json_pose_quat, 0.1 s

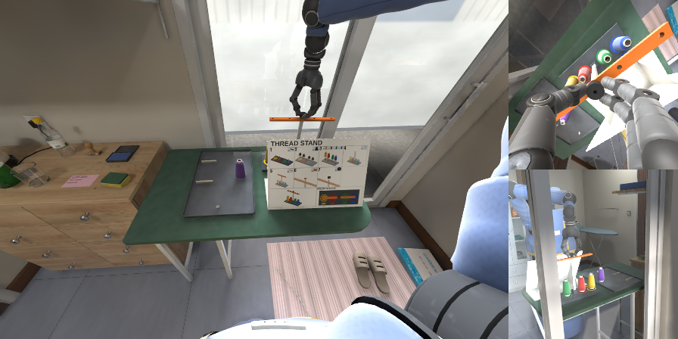R 819 -378 305, 0 0 -100, -82 -57 0, 20, tips 0 -21 176, 15 22 178, -15 21 178. Base. Camera 139 -23 637, 72 -14 -68, -19 -98 0
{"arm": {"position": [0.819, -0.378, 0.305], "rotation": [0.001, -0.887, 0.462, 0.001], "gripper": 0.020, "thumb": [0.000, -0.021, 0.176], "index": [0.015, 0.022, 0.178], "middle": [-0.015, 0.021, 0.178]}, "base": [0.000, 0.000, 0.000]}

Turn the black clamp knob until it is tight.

{"arm": {"position": [0.819, -0.380, 0.305], "rotation": [0.001, -0.763, 0.647, 0.001], "gripper": 0.005, "thumb": [0.000, -0.003, 0.169], "index": [0.015, 0.007, 0.173], "middle": [-0.015, 0.006, 0.173]}}
